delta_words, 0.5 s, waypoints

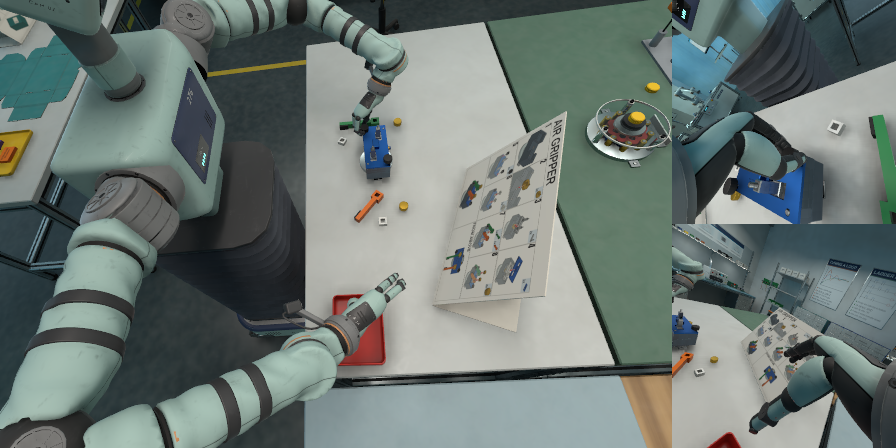R -2 628 178, 12 85 51, 87 -34 36, 81, tips 13 -10 103, 18 89 104, 3 90 105. L -7 764 707, 0 100 0, 71 0 70, 13, tips 24 -28 103, 14 -54 105, 3 -53 104. Base. Camera 1714, -10 88 46, 99 12 0

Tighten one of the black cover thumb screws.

R right 1 tipaway 0 L right 2 tipaway 0 open 23t491514501i500488500m500489501 B500500500
